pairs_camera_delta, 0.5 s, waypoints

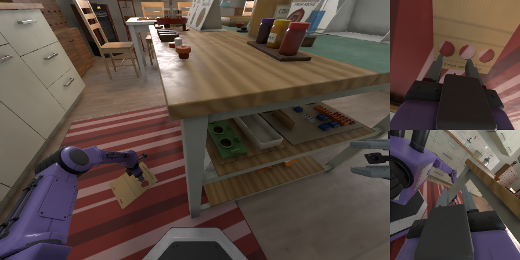R 291 48 220, -100 0 -1, 0 -100 3, 34. L -362 302 849, 0 72 69, -70 -49 52, 55. Base. Camera 892, 0 -72 -69

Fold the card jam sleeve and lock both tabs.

R: position x=+0 y=+7 z=+7 | L: position x=+0 y=+7 z=+7
